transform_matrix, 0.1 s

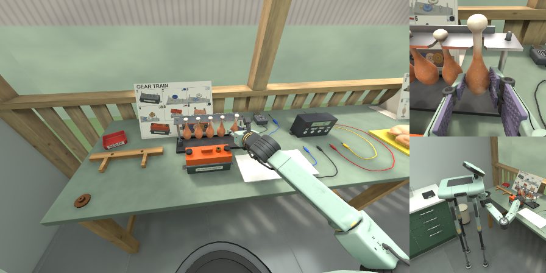R 782 45 911, 80 43 -41, 47 -88 -1, 40. Base. Head 18 40. Camera 237 26 1319, 73 23 -64, 30 -95 0
matrix: 0.369 0.471 0.801 0.782 0.183 -0.882 0.434 0.045 0.911 -0.013 -0.412 0.911; gripper: 0.040
base: 0.000 0.000 0.000
head: 0.307 0.698

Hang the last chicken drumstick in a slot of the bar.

matrix: 0.367 0.469 0.803 0.800 0.183 -0.883 0.432 0.053 0.912 -0.012 -0.410 0.900; gripper: 0.030
